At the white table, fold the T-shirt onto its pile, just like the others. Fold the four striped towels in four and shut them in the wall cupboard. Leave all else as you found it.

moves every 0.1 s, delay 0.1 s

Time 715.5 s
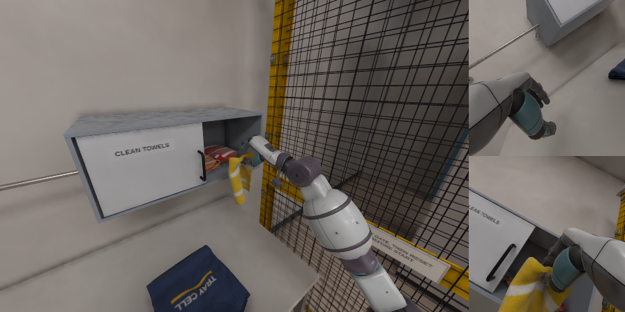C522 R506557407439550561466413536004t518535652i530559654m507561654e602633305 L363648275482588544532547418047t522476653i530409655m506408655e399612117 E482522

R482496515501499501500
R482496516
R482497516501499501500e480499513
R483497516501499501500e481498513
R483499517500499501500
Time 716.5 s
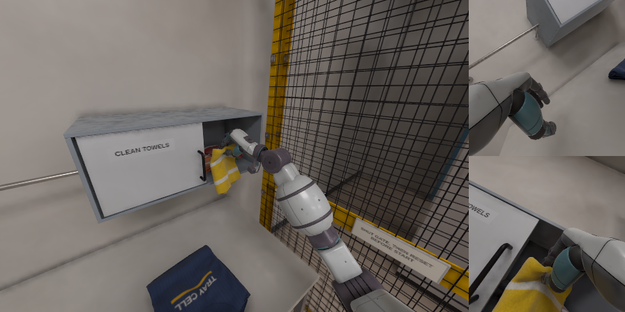C522 R487556426435548559467412535004t518535652i530559654m507561654e586628320 L363648275482588544532547418047t522476653i530409655m506408655e399612117 E482522

R485502519499498499500
R485502519499498499500
R485503518498499499500
R486503518497499499500
R485505518497499497500
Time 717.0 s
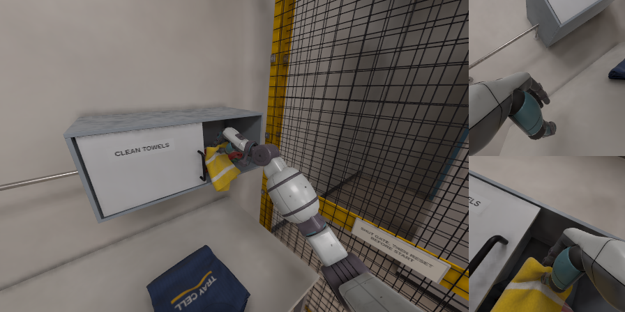C522 R479557436434551554464414537004t518535652i530559654m507561654e580621327 L363648275482588544532547418047t522476653i530409655m506408655e399612117 E482522

R486507518496500496500
R486510518495500496500
R487511518495500496500
R487511517495499496500
R487511516495499495500
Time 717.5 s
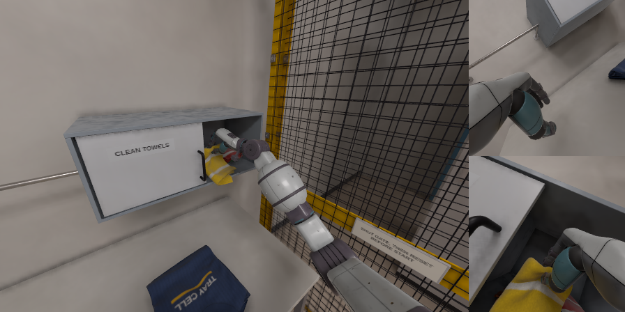C522 R471564447437562548457422544004t518535652i530558654m507560654e573614334 L363648275482588544532547418047t522476653i530409655m506408655e399612117 E482522

R487513516495500495500
R488513516495500495500
R487512517494500495500
R487511517495500496500
R487510517495500496500
